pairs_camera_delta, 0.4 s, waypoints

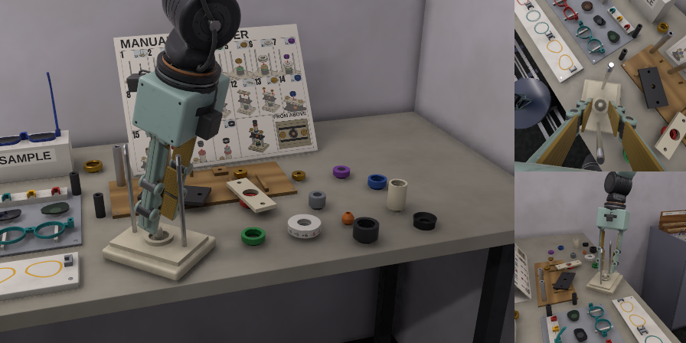R -157 63 967, -25 81 53, 47 -38 80, 40. Base. Camera 547, -1 -91 -42

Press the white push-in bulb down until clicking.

position x=-4 y=+0 z=+4 rotation rx=-6.6 ry=+5.1 rz=-11.6 | base forward=+0 left=+0 turn_left=+0.0
